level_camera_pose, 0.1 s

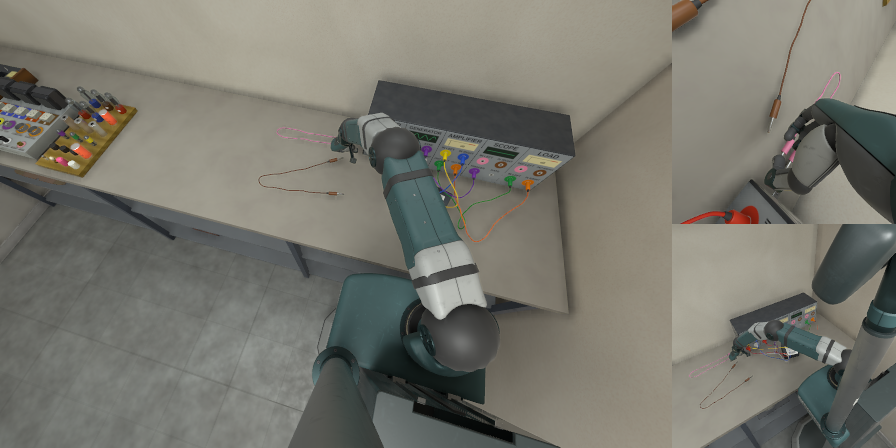R 52 837 710, 50 80 33, -85 38 35, 15, tips 17 26 106, 17 69 108, 6 44 74. Base. Camera 1756, 0 91 41, 100 0 0
R513709427550580533415538535015t500500500i500500500m500500500 B500500500

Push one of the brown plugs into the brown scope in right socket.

R508713428544581538415525546015
